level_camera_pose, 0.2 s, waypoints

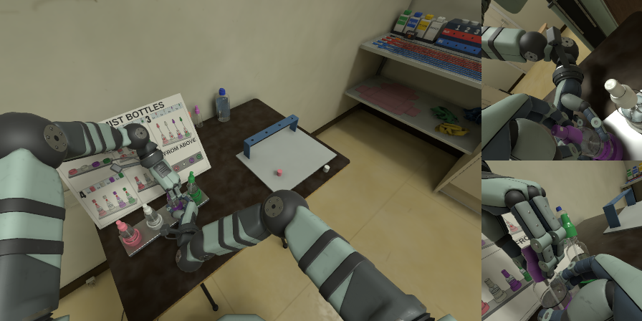R -215 605 359, -79 25 55, 57 0 82, 25, tips 12 19 105, 21 56 105, 5 58 105, -8 37 46. L -212 558 359, 0 100 1, -78 0 62, 13, tips 12 -26 104, 20 -53 105, 5 -49 105, -8 -37 47. Base. Head 0 48. Camera 659, 0 75 67, 100 0 0
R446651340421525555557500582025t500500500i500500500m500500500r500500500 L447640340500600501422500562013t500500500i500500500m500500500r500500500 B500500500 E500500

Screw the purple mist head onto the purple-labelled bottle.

R446651340420525555557500582010t502526491i498488496m499488495 L447639340500600501423500564000t502486496i498510497m500507496
